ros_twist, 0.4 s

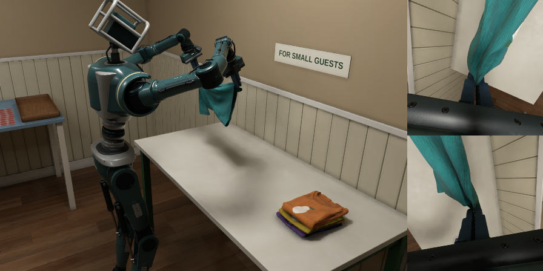R 527 -232 463, 42 1 -91, 91 1 42, 3. L 528 157 458, 41 1 -91, -91 0 -41, 5. Base. Camera -426 -1556 874, 46 80 -38, 86 -50 0

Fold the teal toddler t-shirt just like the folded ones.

right_twist: {linear: {x: 0.000, y: 0.000, z: 0.000}, angular: {x: 0.00, y: 0.00, z: 0.00}}
right_gripper: {position: 0.005}
left_twist: {linear: {x: -0.002, y: -0.001, z: 0.002}, angular: {x: 0.00, y: 0.00, z: 0.02}}
left_gripper: {position: 0.000}
cmd_vel: {linear: {x: 0.000, y: 0.000}, angular: {z: 0.000}}
